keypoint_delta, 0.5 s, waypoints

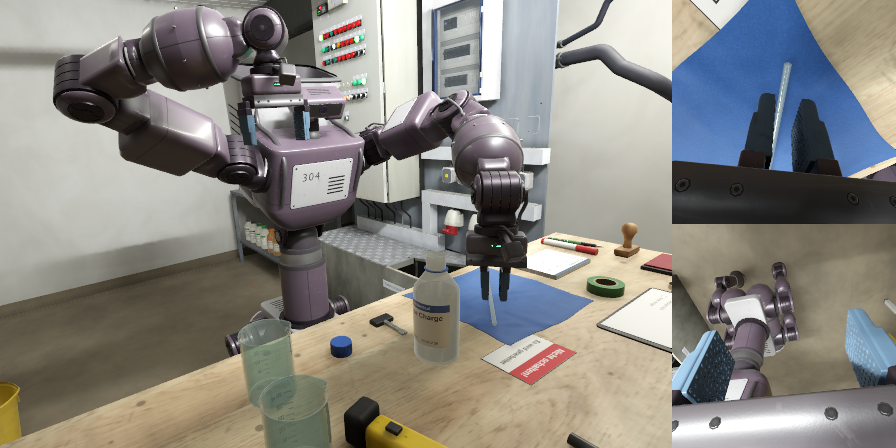R -109 21 743, 0 100 0, -83 0 -56, 94. L 256 308 647, -3 99 -9, -95 0 31, 18. Camera 361, -2 25 97, 100 7 0

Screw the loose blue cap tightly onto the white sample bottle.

R541582417477501481523499514 L509493524389471466517483398
